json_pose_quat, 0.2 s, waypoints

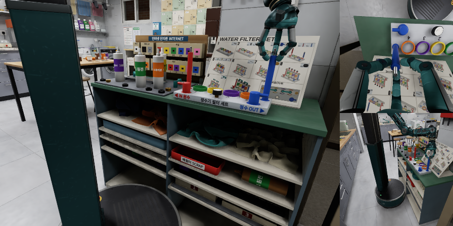R 556 -130 948, 0 1 -100, -8 100 1, 24, tips 0 -22 151, 17 10 151, -17 10 152. Base. Camera -57 -603 983, 39 85 -35, 91 -41 2
{"arm": {"position": [0.556, -0.130, 0.948], "rotation": [0.001, 0.039, -0.999, -0.004], "gripper": 0.024, "thumb": [0.000, -0.022, 0.151], "index": [0.017, 0.010, 0.151], "middle": [-0.017, 0.010, 0.152]}, "base": [0.000, 0.000, 0.000]}

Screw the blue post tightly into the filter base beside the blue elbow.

{"arm": {"position": [0.556, -0.131, 0.948], "rotation": [-0.002, 0.301, -0.954, -0.003], "gripper": 0.023, "thumb": [0.000, -0.021, 0.152], "index": [0.016, 0.009, 0.152], "middle": [-0.015, 0.009, 0.153]}}
